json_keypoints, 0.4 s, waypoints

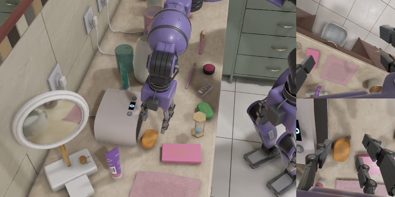R 733 -8 81, 7 -8 -99, -67 73 -10, 61. L 572 340 259, 0 0 -100, 0 100 0, 128. Camera 1062 655 972, -29 -62 -73, -89 46 -4
{"right": {"points": [725.7, 1.9, 200.7, 760.6, -37.1, 85.5, 706.4, 22.1, 77.3]}, "left": {"points": [572.3, 339.5, 379.2, 572.1, 413.5, 259.2, 572.5, 265.5, 259.2]}}

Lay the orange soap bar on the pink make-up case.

{"right": {"points": [731.1, 6.6, 200.0, 766.4, -32.5, 84.9, 712.1, 26.7, 76.5]}, "left": {"points": [572.4, 339.7, 379.2, 572.3, 413.7, 259.2, 572.6, 265.7, 259.2]}}
